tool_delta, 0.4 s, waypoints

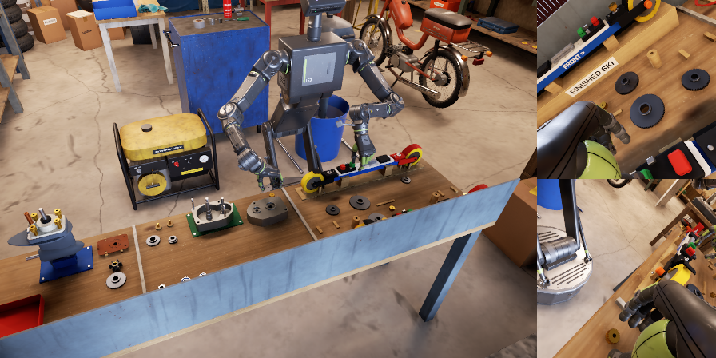R 12 1020 1194, 1 100 1, 81 -1 59, 35, tips 15 21 125, 21 72 125, 4 72 125, -13 73 122, -27 74 109. L 393 970 1280, -9 99 6, -38 -9 92, 23, tips 14 -20 125, 15 -73 126, 6 -43 74, -10 -40 66, -21 -39 59. Base. Camera 1089, 1 64 77, 100 -1 0

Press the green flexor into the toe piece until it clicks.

R498499501500500500501t500499500i500500501m500500500r500500500l500500500 L497500487501501500495t504497500i499500500m500500500r500500500l500500500 B500500500
